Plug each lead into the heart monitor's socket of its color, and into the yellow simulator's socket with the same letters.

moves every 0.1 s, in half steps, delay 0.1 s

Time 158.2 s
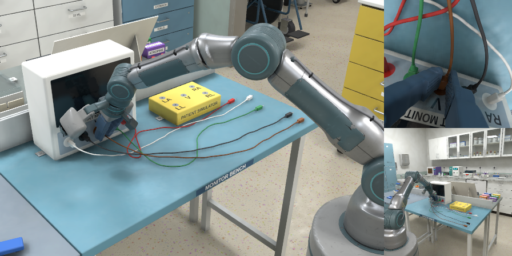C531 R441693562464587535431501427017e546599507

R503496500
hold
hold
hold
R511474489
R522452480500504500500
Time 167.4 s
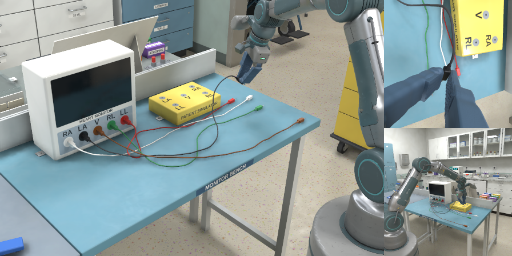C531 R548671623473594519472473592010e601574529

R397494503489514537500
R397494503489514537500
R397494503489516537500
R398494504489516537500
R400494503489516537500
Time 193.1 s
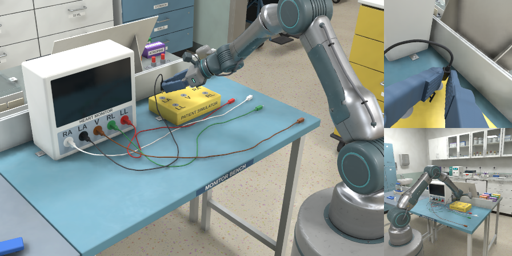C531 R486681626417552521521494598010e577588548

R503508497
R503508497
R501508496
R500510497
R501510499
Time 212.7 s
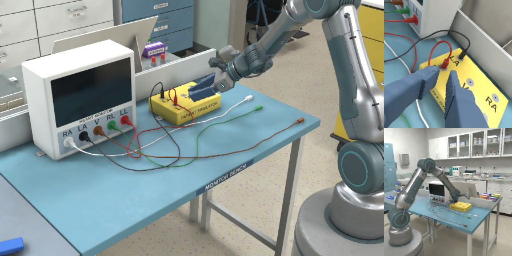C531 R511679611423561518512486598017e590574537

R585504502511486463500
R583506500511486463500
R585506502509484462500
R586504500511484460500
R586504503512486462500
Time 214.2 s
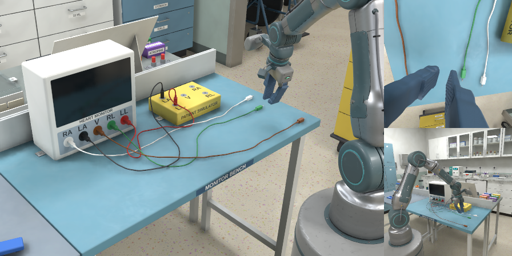C531 R576682612497597526452476584017e602564522

R583502503511486463500
R582504505511486463500
R576514505511486463500
R565524505511488466500
R541530504510492476500
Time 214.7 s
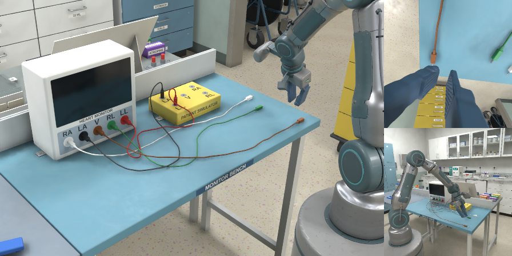C531 R597684613523590536435487575017e604563521

R520530500505496486500
R506518497
hold
hold
R500516494
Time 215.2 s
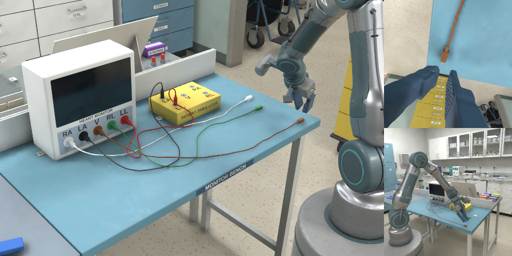C531 R602690613532586541431492572017e602565525

R498534490501502499500
R498540493
R499532496
R500522497
R500516497
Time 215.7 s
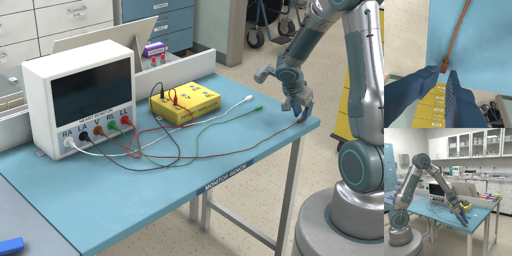C531 R602697612533585541431492572017e600568530

R500512497
R501510499
hold
hold
R501504499499502499483
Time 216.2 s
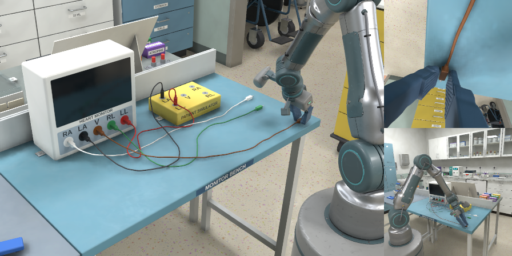C531 R602700612533585541431492572017e599569532

hold
R500504500500500500500
hold
hold
hold
hold
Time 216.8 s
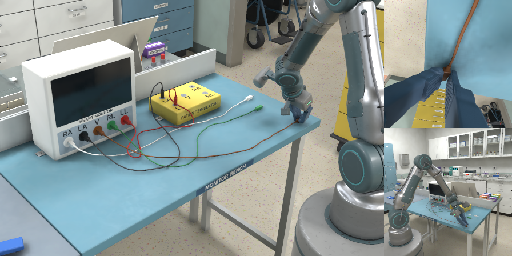C531 R602700612533585541432492572010e599569532

hold
R499480499499502504500
R497454497496504510500
R491428497495508520500
R483420497492512528500
R465420502489514534500
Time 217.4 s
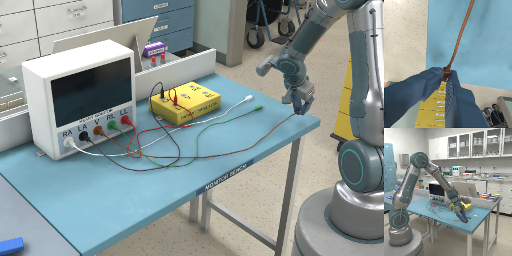C531 R601690612527589537436488576010e602566526

R448428505488514536500
R432442509489514537500
R420456511489514537500
R411472514489514537500
R408486514489514537500
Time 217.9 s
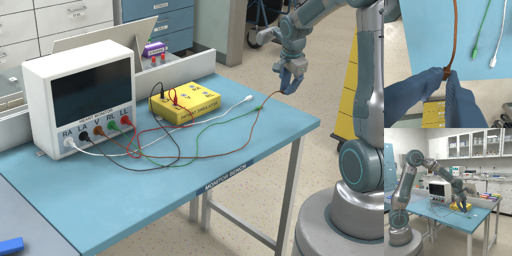C531 R585675615502596526452478585010e606562519

R405494514489514537500
R405496514489514537500
R407496515489514537500
R408496514489514537500
R408496514491514535500
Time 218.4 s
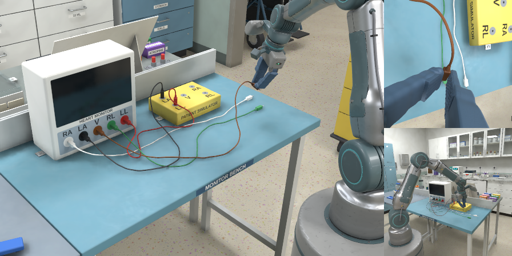C531 R561674620474595519471474592010e603566527

R407496515491514535500
R407496515489514537500
R408496514489514537500
R408496514489516537500
R407494515489516537500
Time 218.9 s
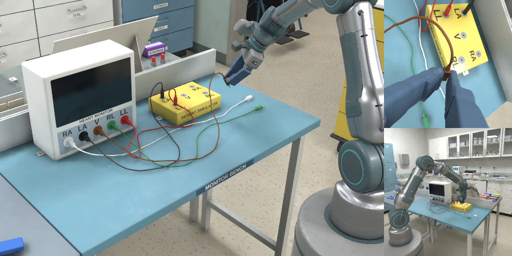C531 R537672624448584515491476597010e598571535

R408494517489516537500
R410496515491514535500
R411498517491514535500
R413506515489514537500
R428524514489514534500
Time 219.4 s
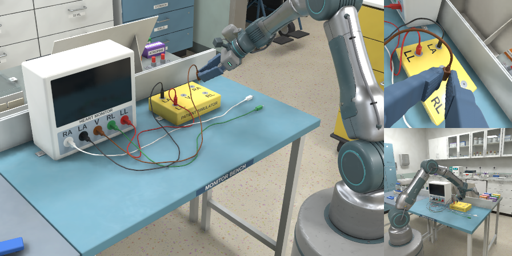C531 R514671629427566517510486598010e592577542

R446538509492512528500
R472540503495510520500
R489534497496506513500
R500520497
hold
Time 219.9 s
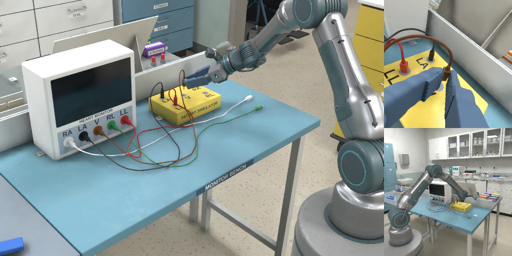C531 R504680631417552520520494598010e587585550

R501500499
hold
R500498497
R500502497
R500508500
R500510500
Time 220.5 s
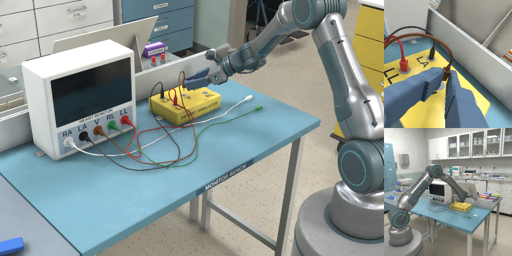C531 R504681631417552520520494598010e587586551

R500510500
R501508499
R501506499
R501506499
R500506497
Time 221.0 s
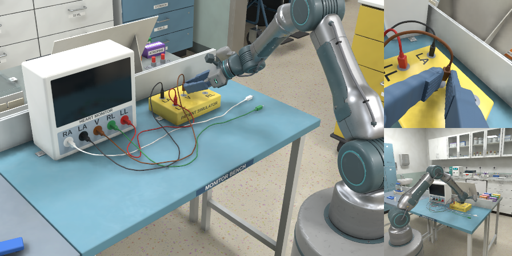C531 R504684632417552520520494598010e586587552

R500506497
R501506499
R501506499
R501508499
hold
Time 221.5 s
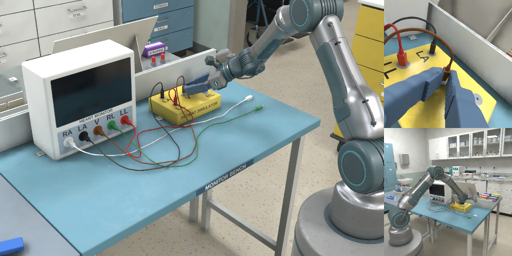C531 R504685632417551520520494598010e586588553

hold
hold
R501498499500500500500
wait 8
R501498499500500500510
R501498499500500500506
hold
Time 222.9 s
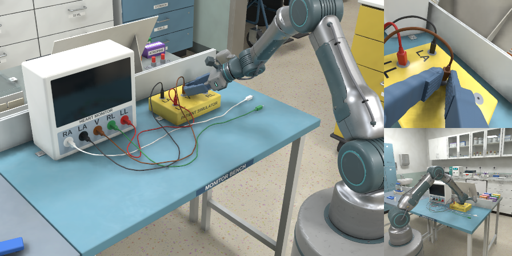C531 R504686632416551520520495598010e586589554

hold
R500496497
hold
R499494499
R494490500
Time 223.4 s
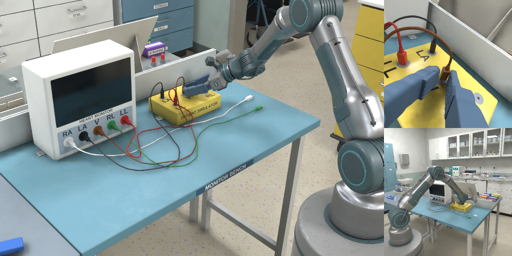C531 R504686632417551520520494598016e586589554

R489488500
R486486497
R489488497
hold
R499496499
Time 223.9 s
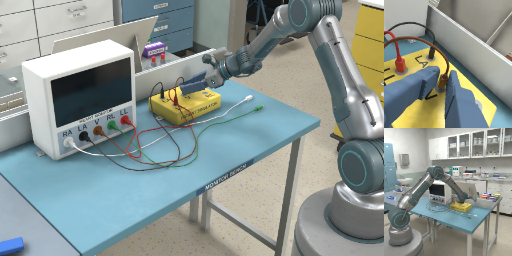C531 R501684632417551520520494598016e585588553

R500496497500500500484
hold
hold
hold
hold
R501502499
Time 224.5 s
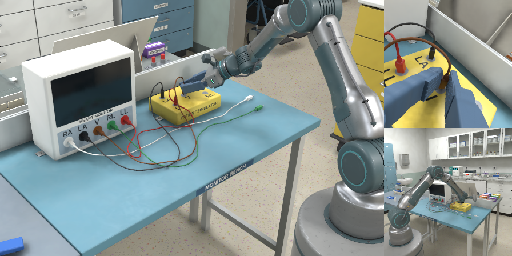C531 R501684632417552520520494598011e585588553

R501508499
R501520499
R501528499
R501528499
R501526499500500497500
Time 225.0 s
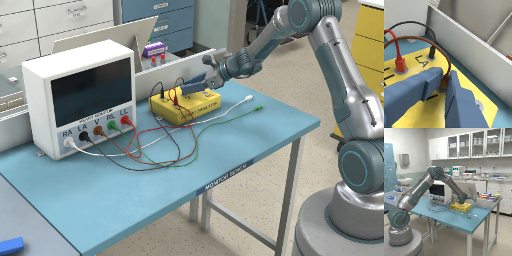C531 R501685632416550520520494598011e584589554

hold
hold
R500508497500500497500
R500498497500500500500
R500496497
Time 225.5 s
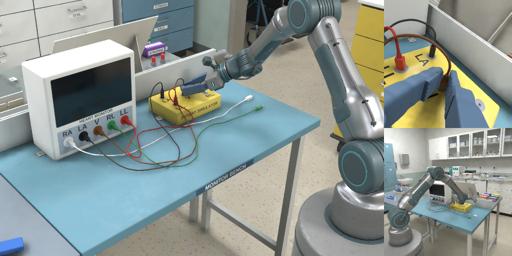C531 R501686632416550519519495598011e584590554

hold
hold
R500496497500500500510
R500496497500500500506
hold
R500496497
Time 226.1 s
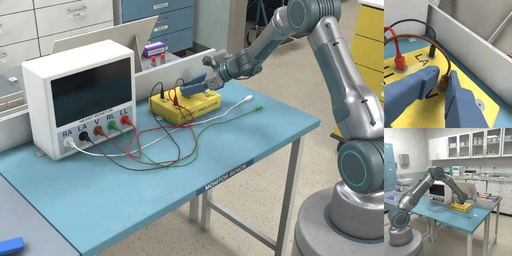C531 R501686632416550519520495598017e585589554

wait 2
R521484495
R542474491503498497500
R555470489505494486500
R551478491510488473500
R547484498511486466500
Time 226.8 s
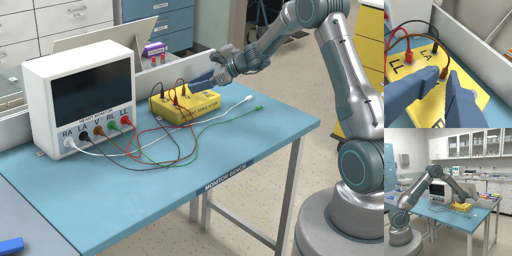C531 R509681630419555518516491598017e588585551

R548490502512484464500
R548494508512484464500
R547498512511486463500
R544500515511486463500
R544504515512486464500
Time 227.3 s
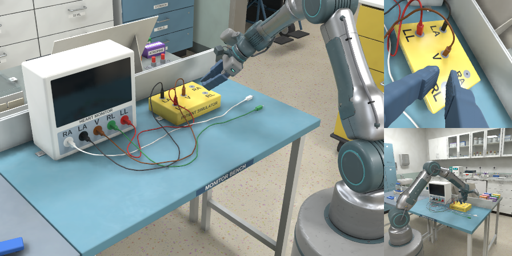C531 R521680632437576515498479598017e591580547

R545504516512486464500
R547504518512484464500
R546504519512484464500
R546504519512486464500
R546502519512486464500
